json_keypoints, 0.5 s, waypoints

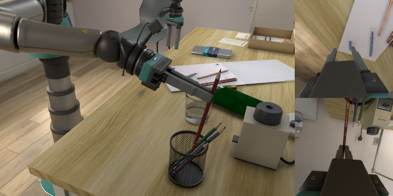R 348 -647 257, 76 -57 -32, 58 81 -6, 8. L 538 61 123, -5 -2 -100, 37 -93 0, 48. Camera 115 -1044 504, 23 84 -50, 97 -26 1
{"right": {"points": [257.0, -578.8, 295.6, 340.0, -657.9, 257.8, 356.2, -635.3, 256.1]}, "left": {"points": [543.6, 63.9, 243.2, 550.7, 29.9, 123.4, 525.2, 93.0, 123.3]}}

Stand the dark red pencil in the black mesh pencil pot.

{"right": {"points": [245.7, -574.9, 222.8, 331.1, -650.8, 184.6, 342.7, -634.5, 183.5]}, "left": {"points": [543.5, 63.9, 243.3, 550.6, 30.0, 123.5, 525.2, 93.0, 123.4]}}
